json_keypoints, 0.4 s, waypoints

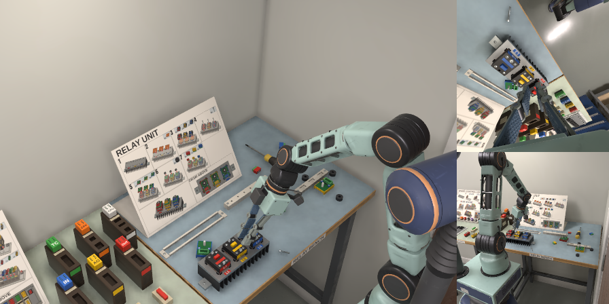R 441 147 149, 12 40 -91, -96 29 0, 16. Base. Camera -337 883 1382, 58 -49 -65, -62 -78 4
{"arm": {"points": [426.4, 99.1, 257.8, 458.4, 141.8, 148.8, 423.5, 152.3, 148.7]}, "base": [0.0, 0.0, 0.000]}

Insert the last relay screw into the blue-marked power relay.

{"arm": {"points": [430.4, 87.5, 259.0, 458.5, 96.5, 140.9, 421.9, 115.9, 140.9]}, "base": [-0.1, 0.8, 0.000]}
